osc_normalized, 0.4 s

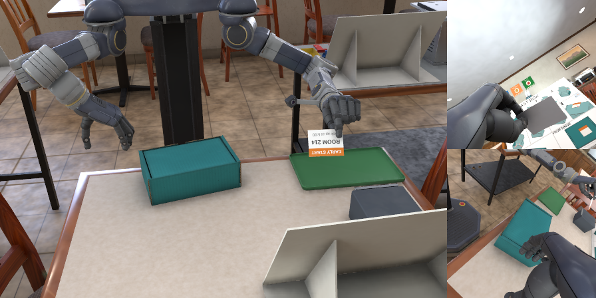R 545 -175 907, -8 -13 -99, -21 97 -11, 68, tips 15 5 125, 21 88 125, 4 89 125, -12 89 122, -28 91 109. L 658 356 938, 89 -13 -44, -44 2 -90, 0, tips 16 -48 121, 16 -56 125, 7 -45 63, -10 -43 57, -22 -42 51. Base. Camera 1527 30 1428, -86 7 -50, 10 99 -4

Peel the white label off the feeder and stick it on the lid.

[0.000, 0.000, 0.000, 0.000, 0.000, 0.000, -0.42, 0.000, 0.000, 0.000, 0.000, 0.000, 0.000, 0.000, 0.000, 0.000, 0.000, 0.000, 0.000, 0.000, 0.000, 0.000, -0.104, -0.250, 0.028, -0.347, -0.239, 0.107, 1.00, 0.000, 0.000, 0.000, 0.000, 0.000, 0.000, 0.000, 0.000, 0.000, 0.000, 0.000, 0.000, 0.000, 0.000, 0.000, 0.000, 0.000, 0.000]
